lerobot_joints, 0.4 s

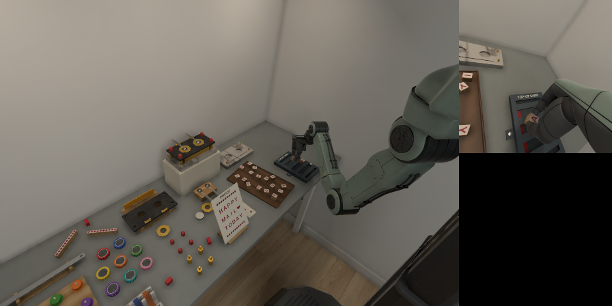R joints 33 14 102 0 -85 5, 565 -282 113, -5 10 -99, 80 -59 -10, 5, tips 19 39 148, 21 73 150, 8 54 76, -13 51 67. Torso joints 754. Base. Camera 3 678 931, 59 -52 -62, -62 -78 5
{"j1.pos": 32.6, "j2.pos": 14.3, "j3.pos": 102.1, "j4.pos": 0.2, "j5.pos": -85.2, "j6.pos": 5.2, "grip.pos": 4, "thumb_x.pos": 19.5, "thumb_y.pos": 39.4, "thumb_z.pos": 148.0, "index_x.pos": 21.2, "index_y.pos": 73.0, "index_z.pos": 149.7, "middle_x.pos": 8.4, "middle_y.pos": 53.8, "middle_z.pos": 75.8, "ring_x.pos": -13.4, "ring_y.pos": 51.5, "ring_z.pos": 67.4, "t1.pos": 754.5, "forward.pos": 0.0, "left.pos": 0.0, "turn_left.pos": 0.0}

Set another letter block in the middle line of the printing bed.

{"j1.pos": 29.6, "j2.pos": 14.6, "j3.pos": 99.6, "j4.pos": -16.1, "j5.pos": -83.6, "j6.pos": 33.1, "grip.pos": 0, "thumb_x.pos": 20.6, "thumb_y.pos": 51.0, "thumb_z.pos": 144.7, "index_x.pos": 23.1, "index_y.pos": 60.2, "index_z.pos": 145.8, "middle_x.pos": 8.4, "middle_y.pos": 53.0, "middle_z.pos": 76.4, "ring_x.pos": -13.4, "ring_y.pos": 50.6, "ring_z.pos": 67.9, "t1.pos": 754.5, "forward.pos": 0.0, "left.pos": 0.0, "turn_left.pos": 0.0}
